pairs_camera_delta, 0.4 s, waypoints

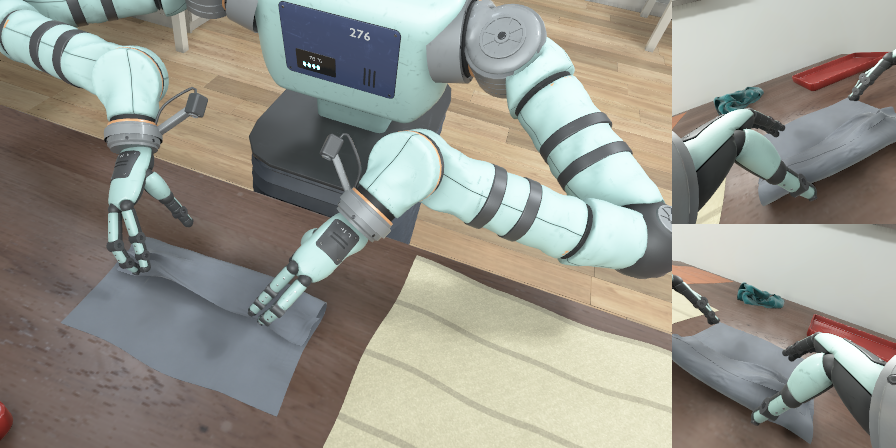R -210 21 617, 36 82 43, -36 55 -75, 81, tips 12 -8 104, 18 85 106, 3 86 106. L -66 70 586, -58 50 64, 36 -55 75, 81, tips 13 8 104, 18 -86 105, 3 -87 105. Base. Camera 519, 9 -71 -70

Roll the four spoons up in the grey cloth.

R: position x=+4 y=+10 z=+9 rotation rx=-2.2 ry=+0.8 rz=-1.8 thumb thumb_x=+0 thumb_y=+1 thumb_z=+0 index index_x=+0 index_y=+2 index_z=-1 middle middle_x=+0 middle_y=+0 middle_z=+0 | L: position x=-5 y=+7 z=+12 rotation rx=-0.3 ry=-2.0 rz=+2.1 grip=-1 thumb thumb_x=+0 thumb_y=-1 thumb_z=+0 index index_x=+0 index_y=+0 index_z=+0 middle middle_x=+0 middle_y=+0 middle_z=+0
